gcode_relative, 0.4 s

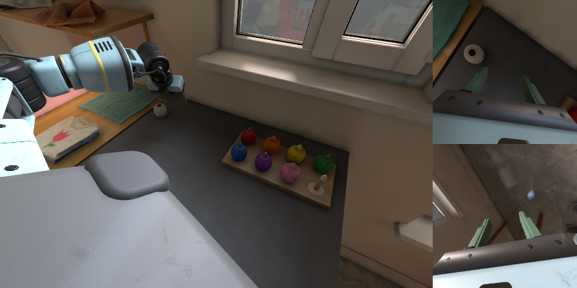R 312 -376 655, 48 0 -87, -87 1 -48, 60. L 508 616 860, 35 25 -90, 60 -80 2, 70. Base. Head 46 46. Camera 186 58 1263, 49 50 -72, 72 -70 0

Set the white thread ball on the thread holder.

T2 G91 G1 X-19.2 Y53.5 Z-8.7 A-0.2 B0.0 C5.2 S70.2
